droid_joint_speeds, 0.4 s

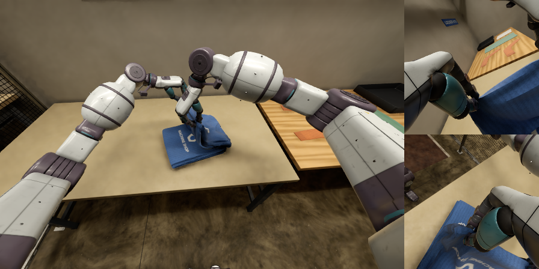R joints 95 32 -72 102 92 -87 -38, 628 -15 255, 8 -28 -96, -27 92 -29, 3, tips 22 41 154, 29 65 154, 7 63 155. L joints 72 30 -40 84 94 -63 -44, 808 33 262, 12 -41 -90, -25 87 -43, 0, tips 21 -42 153, 30 -61 155, 4 -59 154. Torso joints 505. Base. Head -5 48. Camera 177 -7 673, 67 -6 -74, -9 -100 0

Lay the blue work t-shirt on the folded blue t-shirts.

[0.00, -0.15, -0.16, -0.02, -0.17, 0.02, 0.14, 1.00, 0.000, 0.000, 0.000, 0.000, 0.000, 0.000, 0.000, 0.000, 0.000, -0.19, 0.08, 0.11, 0.01, 0.13, 0.04, -0.23, 1.00, 0.000, 0.000, 0.000, 0.000, 0.000, 0.000, 0.000, 0.000, 0.000, 0.001, 0.000, 0.000, 0.000, 0.00, 0.00]
